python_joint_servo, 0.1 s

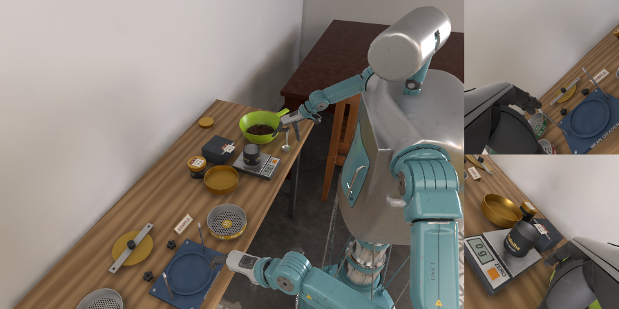R joints -45 59 16 113 40 -25 25, 324 -440 125, 13 7 -99, 99 -1 13, 70, tips 15 -11 123, 15 104 124, 6 44 75. L joints -3 59 -4 119 50 -43 10, 452 329 248, 28 -10 -95, -90 32 -30, 96, tips 15 12 123, 21 -106 124, 4 -106 125. Torso joints 443. Base. Camera 346 785 1076, 14 -74 -65, -99 -14 -6
right.servo_j([-0.781, 1.022, 0.274, 1.978, 0.695, -0.437, 0.438])
right.gripper.move(0.070)
right.move_thumb(0.015, -0.011, 0.123)
right.move_index(0.015, 0.104, 0.124)
right.move_middle(0.006, 0.044, 0.075)
left.servo_j([-0.053, 1.038, -0.065, 2.078, 0.876, -0.744, 0.182])
left.gripper.move(0.096)
left.move_thumb(0.015, 0.012, 0.123)
left.move_index(0.021, -0.106, 0.124)
left.move_middle(0.004, -0.106, 0.125)
torso.move(0.443)
base.move(0.000, 0.000, 0.000)

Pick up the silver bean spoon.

right.servo_j([-0.776, 1.026, 0.273, 1.969, 0.699, -0.426, 0.435])
right.gripper.move(0.066)
right.move_thumb(0.015, -0.008, 0.124)
right.move_index(0.015, 0.100, 0.125)
